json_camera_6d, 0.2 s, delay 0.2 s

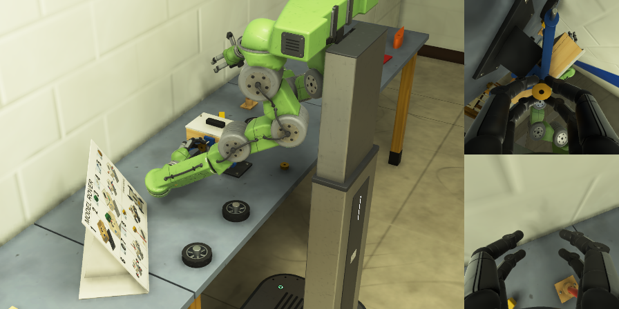R -38 -372 2697, -47 22 86, 79 -32 51, 57, tips 18 -36 146, 18 36 147, -18 37 147, -18 -37 146. L -104 -24 2246, 51 -45 73, -54 -83 -14, 7, tips 18 11 146, 18 -12 146, -18 -11 146, -18 11 146. Base. Camera 1293, 0 -85 -53
{"right": {"position": [-0.038, -0.372, 2.697], "rotation": [-0.390, -0.920, 0.024, 0.795, -0.323, 0.514], "gripper": 0.057, "thumb": [0.018, -0.036, 0.146], "index": [0.018, 0.036, 0.147], "middle": [-0.018, 0.037, 0.147], "ring": [-0.018, -0.037, 0.146]}, "left": {"position": [-0.104, -0.024, 2.246], "rotation": [-0.670, 0.325, 0.667, -0.540, -0.830, -0.139], "gripper": 0.007, "thumb": [0.018, 0.011, 0.146], "index": [0.018, -0.012, 0.146], "middle": [-0.018, -0.011, 0.146], "ring": [-0.018, 0.011, 0.146]}, "base": [0.000, 0.000, 0.000]}

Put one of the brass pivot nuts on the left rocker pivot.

{"right": {"position": [-0.039, -0.372, 2.697], "rotation": [-0.391, -0.920, 0.024, 0.794, -0.324, 0.514], "gripper": 0.057, "thumb": [0.018, -0.036, 0.146], "index": [0.018, 0.036, 0.147], "middle": [-0.018, 0.037, 0.147], "ring": [-0.018, -0.036, 0.146]}, "left": {"position": [-0.098, -0.029, 2.254], "rotation": [-0.670, 0.326, 0.667, -0.541, -0.829, -0.139], "gripper": 0.000, "thumb": [0.018, 0.007, 0.144], "index": [0.018, -0.006, 0.143], "middle": [-0.018, -0.005, 0.143], "ring": [-0.018, 0.006, 0.143]}, "base": [0.000, 0.000, 0.000]}
